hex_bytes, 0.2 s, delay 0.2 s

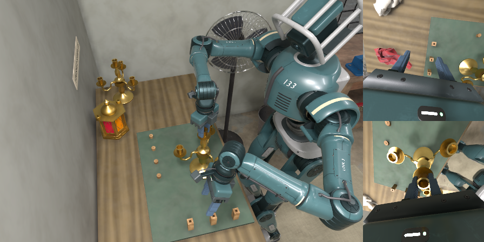R 63 824 743, 0 100 0, 67 0 74, 26. L 57 807 435, -29 95 -14, -12 11 99, 66. Base. Camera 1081, -2 72 70, 100 3 0

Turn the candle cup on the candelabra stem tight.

7FF8027F48008007EFA1F800800800800800800660800800800
